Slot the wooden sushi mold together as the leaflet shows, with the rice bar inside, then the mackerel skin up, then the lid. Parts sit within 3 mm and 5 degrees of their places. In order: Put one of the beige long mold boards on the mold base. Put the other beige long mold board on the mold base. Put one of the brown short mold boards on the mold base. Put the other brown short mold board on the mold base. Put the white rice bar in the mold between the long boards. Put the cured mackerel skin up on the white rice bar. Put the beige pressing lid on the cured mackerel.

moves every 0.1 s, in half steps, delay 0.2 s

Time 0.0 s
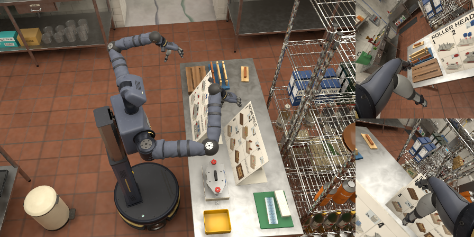C553 R560867551500600500595500532096t515488623i521606624m504606625r487607622l472604602e526851470 L478856648500600500405500468096t515512623i521394624m504394625r487393622l472396602e382838657

hold
R500496500 L500496500
R500488500e500488500 L500488500e500488500
R498478500e500478500 L500478500e500478500
R498468500e500468500 L500468500e500468500
R500460498e500460500 L498458498e500460500
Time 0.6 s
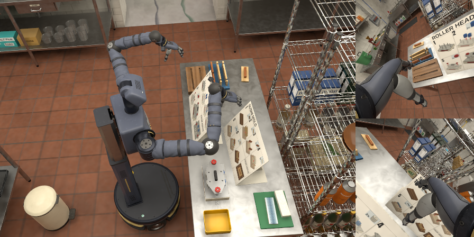C553 R560864552500600500595500532096t515488623i521606624m504606625r487607622l472604602e526848470 L478854648500600500405500468096t515512623i521394624m504394625r487393622l472396602e382835656

R500450500e500452502 L498450498e500450498
R500448500e500452502 L500448500e500450498
R500454500e500456502 L500454500e500454498
R500458500e500460500 L500460500e500458500
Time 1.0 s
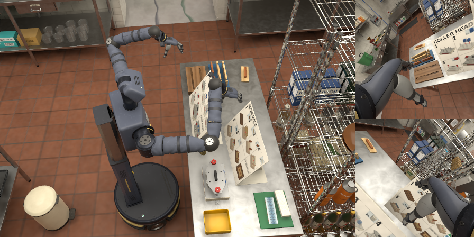C553 R560855551500600500595500532096t515488623i521606624m504606625r487607622l472604602e526841470 L478845648500600500405500468096t515512623i521394624m504394625r487393622l472396602e382827656

R500460500e500460500 L500460500e500460500
R500462500e500460498 L500462500e500462500
R500460498e500460500 L500460500e500460500
R500460498e500462500 L500460500e500460500
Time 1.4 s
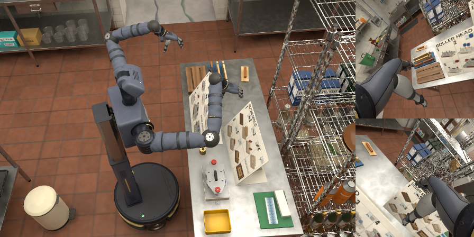C553 R560845552500600500595500532096t515488623i521606624m504606625r487607622l472604602e526830470 L478835648500600500405500468096t515512623i521394624m504394625r487393622l472396602e382816656

R500460500e500462500 L500460500e500460500
R500462500e500462500 L500462498e500462500
R500464500e500462500 L500464498e500464502
R500460500e500460500 L500460500e500462500
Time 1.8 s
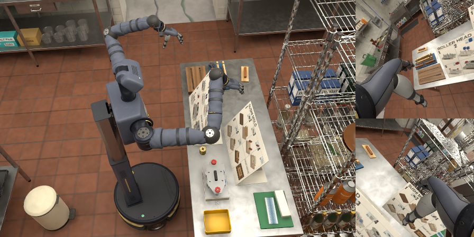C553 R560837551500600500595500532096t515488623i521606624m504606625r487607622l472604602e526823470 L478827648500600500405500468096t515512623i521394624m504394625r487393622l472396602e382809656

R498462500e500462500 L500460500e500462500
R498462500e500462500 L498460500e500462500
R500460500e500460500 L498460500e500462500
R500460500e500462500 L500462500e500462500
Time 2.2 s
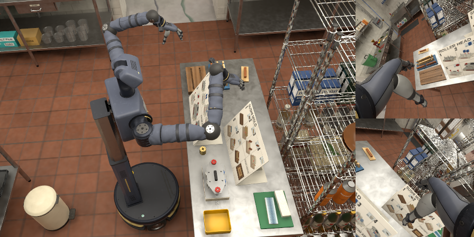C553 R560829551500600500595500532096t515488623i521606624m504606625r487607622l472604602e526815470 L478818648500600500405500468096t515512623i521394624m504394625r487393622l472396602e382801656

R500462500e500462500 L500464500e500462500
R500464500e500462498 L500464500e500464502
R500470498e501466496 L500470498e501470504
R500480498e501476496 L500480500e501480504
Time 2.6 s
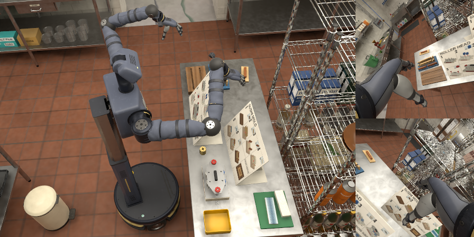C553 R560819552500600500595500532096t515488623i521606624m504606625r487607622l472604602e526804470 L478809648500600500405500468096t515512623i521394624m504394625r487393622l472396602e382790656

L500492500
hold
hold
hold
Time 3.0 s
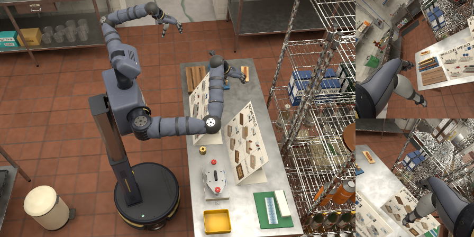C553 R560817551500600500595500532096t515488623i521606624m504606625r487607622l472604602e526801470 L478807648500600500405500468096t515512623i521394624m504394625r487393622l472396602e382788657

hold
R498498500
B507500491
B519500475
R509502498 L508500500 B532499458
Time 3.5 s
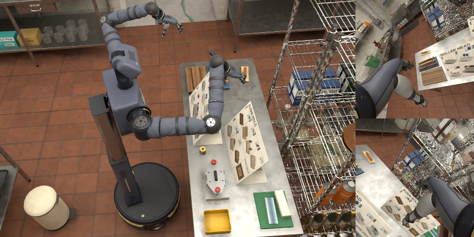C553 R560816550500600500595500531096t515488623i521606624m504606625r487607622l472604602e527801469 L479806648501600500405500468096t515512623i521394624m504394625r487393622l472396602e384788657

L520504500 B542498445
L523504497 B548497438
L515502493 B548497438
R498500494 B544498445
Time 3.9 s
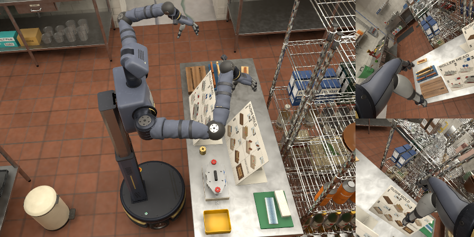C553 R576816535500600500598500519096t515488623i521606624m504606625r487607622l472604602e531801460 L509806642501600500402501481096t515512623i521394624m504394625r487393622l472396602e409788662

B534499458
L482492501 B521499473
R484492505 L482494505
R487492509 L485496507
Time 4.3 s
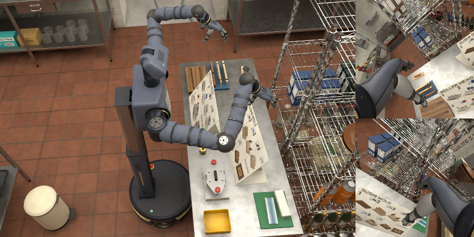C553 R595818511499600500600501503096t515488623i521606624m504606625r487607622l472604602e538801443 L546807627499600500400499497096t515512623i521394624m504394625r487393622l472396602e455787665

R491494507
hold
hold
hold
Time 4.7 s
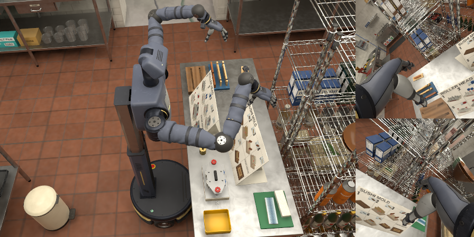C553 R593816512500600500600500503096t515488623i521606624m504606625r487607622l472604602e538801444 L544806629500600500400500497096t515512623i521394624m504394625r487393622l472396602e455787665

hold
hold
hold
hold
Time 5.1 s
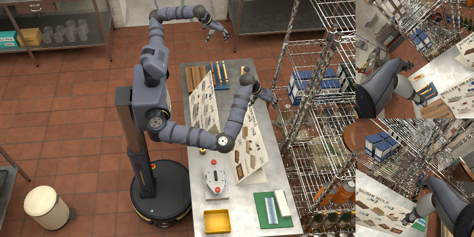C553 R595817512500600500600500503096t515488623i521606624m504606625r487607622l472604602e538801444 L545806628500600500400500497096t515512623i521394624m504394625r487393622l472396602e455788665

hold
Lr500504501
Li501500500m501500500r500524499l501512505
Li502500500m502500500r501557481l505543504
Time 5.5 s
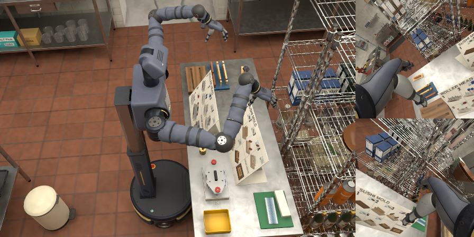C553 R594817512500600500600500503096t515488623i521606624m504606625r487607622l472604602e538801444 L545806628500600500400500497096t515512623i521394624m504394625r487394622l472396602e455788665

Li502500500r502559455l507562480
Lr502536452l505549456
Lr501510469l502520460
Ll500501479
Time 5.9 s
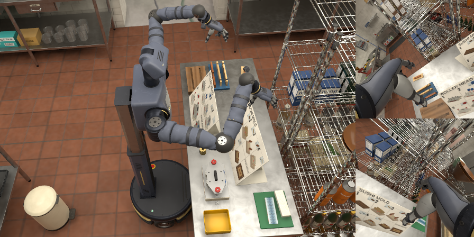C553 R594817512500600500600500503096t515488623i521606624m504606625r487607622l472604602e538801444 L544806628500600500400500497096t515512623i523394624m506394625r489459581l478460584e455788665

Lr501500498l501500494
L500504502t500495501i500509501m500506500r501500495l501499495
L503516510t500488501i500515501m500512500
L510534519t500488501i501514500m500512500
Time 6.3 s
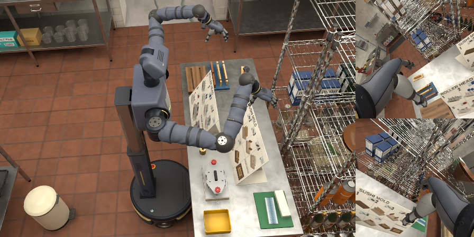C553 R594817512500600500600500503096t515488623i521606624m504606625r487607622l472604602e538801444 L545807628500600500400500497096t515511623i523397625m506395625r490460569l479462562e455788665

L515552533t500487500i501511500m500512500
L520568542t500488500i500512500m500512500
L524580546t500487500i500513500m500512500
L526586548t500488500i500512500m500512500e540644494
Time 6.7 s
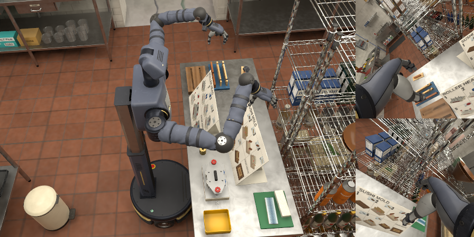C553 R594817512500600500600500503096t515488623i521606624m504606625r487607622l472604602e538801444 L548817635500600500400500497066t515494624i524415625m506412625r490460566l479460560e458803668

L526588548t500489500i500512500m500512500e523618486
L523588550t500490500i500505500m500512500e505588484
L523586550502498500500t500491500i500505500m500505500
L523584550t500497500i500503500m500505500
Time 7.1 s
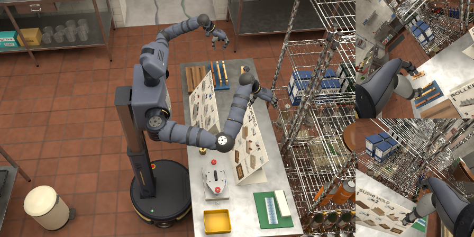C553 R594817512500600500600500503096t515488623i521606624m504606625r487607622l472604602e538801444 L553836646500600499400500497037t515480624i524430625m506427625r490460566l479460560e463829665

L523586550t500497500m500504500
L525588550t500497499i500502499m500502499
L527588550t500499500i500501500m500501500
L525586550t500497500i500502500m500502500
